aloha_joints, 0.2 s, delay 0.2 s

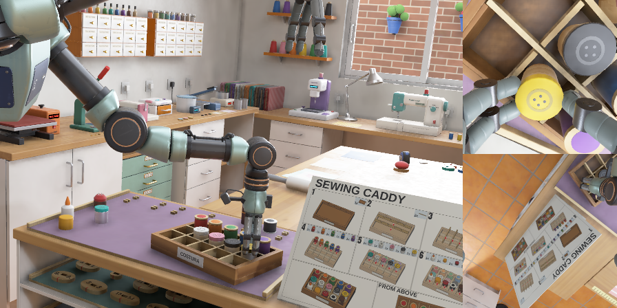R joints 107 -22 9 7 -115 -66, 625 4 1413, 0 0 -100, 0 100 0, 126, tips 0 -75 146, 12 74 147, -12 74 147. L joints 38 -3 50 -3 -88 -101, 604 211 918, -1 1 -100, 22 98 0, 33, tips 0 26 145, 12 -24 146, -12 -23 146. Torso joints 882. Base. Camera 245 -1092 1436, 22 95 -21, 98 -20 7
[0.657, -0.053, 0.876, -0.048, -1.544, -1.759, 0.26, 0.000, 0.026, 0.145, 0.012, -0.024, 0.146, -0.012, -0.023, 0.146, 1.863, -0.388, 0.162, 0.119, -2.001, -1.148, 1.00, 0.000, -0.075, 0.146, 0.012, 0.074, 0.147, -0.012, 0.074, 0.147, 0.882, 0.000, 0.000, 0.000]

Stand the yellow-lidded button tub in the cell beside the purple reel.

[0.659, -0.053, 0.862, -0.048, -1.528, -1.759, 0.29, 0.000, 0.028, 0.145, 0.012, -0.026, 0.146, -0.012, -0.026, 0.146, 1.863, -0.388, 0.161, 0.119, -2.001, -1.148, 1.00, 0.000, -0.075, 0.146, 0.012, 0.074, 0.147, -0.012, 0.074, 0.147, 0.882, 0.000, 0.000, 0.000]
